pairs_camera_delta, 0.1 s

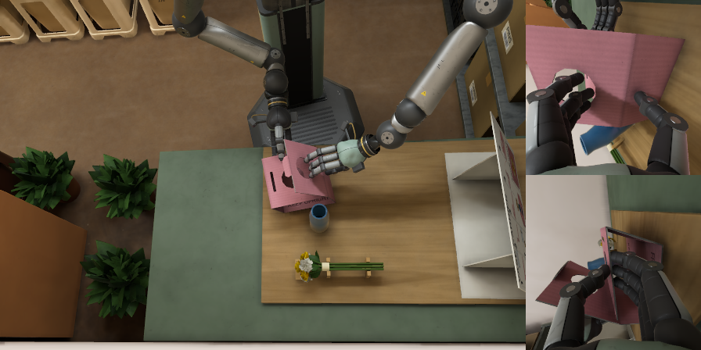R 58 -58 1369, 8 98 -16, 13 15 98, 0, tips 0 -13 146, 23 3 144, 0 4 146, -23 4 146. L 170 -16 1315, -70 38 61, 69 14 71, 59, tips 0 41 145, 23 -50 147, 0 -36 147, -23 -43 147. Base. Camera 2176, -11 -34 -93

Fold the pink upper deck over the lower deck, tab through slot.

R: position x=+0 y=+0 z=+1 rotation rx=+0.0 ry=-0.2 rz=+0.0 thumb thumb_x=+0 thumb_y=+10 thumb_z=-4 index index_x=+0 index_y=-7 index_z=-3 middle middle_x=+0 middle_y=-3 middle_z=-1 ring ring_x=+0 ring_y=-3 ring_z=-1 | L: position x=+7 y=-3 z=-4 rotation rx=+0.3 ry=-0.1 rz=-0.3 grip=+9 thumb thumb_x=+0 thumb_y=+4 thumb_z=+0 index index_x=+0 index_y=+7 index_z=+0 middle middle_x=+0 middle_y=-7 middle_z=+0 ring ring_x=+0 ring_y=-1 ring_z=+0 | base forward=+0 left=+0 turn_left=+0.0
